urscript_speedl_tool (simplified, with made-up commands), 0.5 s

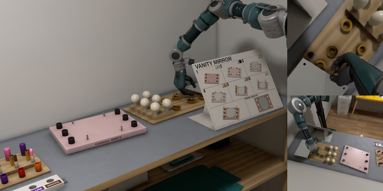R 212 618 1864, 63 63 44, -52 78 -36, 16, tips 15 31 125, 24 62 125, 6 62 125, -10 40 66, -21 39 60. Base. Camera 677, -2 32 95, 100 7 0

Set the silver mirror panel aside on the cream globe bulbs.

speedl(in_tool([-0.001, -0.013, 0.078, 0.00, 0.00, 0.00]), a=5)
rq_move(211)
set_thumb([0.000, 0.000, 0.000])
set_index([0.000, 0.000, 0.000])
set_middle([0.000, 0.000, 0.000])
set_ring([0.000, 0.000, 0.000])
set_little([0.000, 0.000, 0.000])
set_base([0.000, 0.000, 0.000])
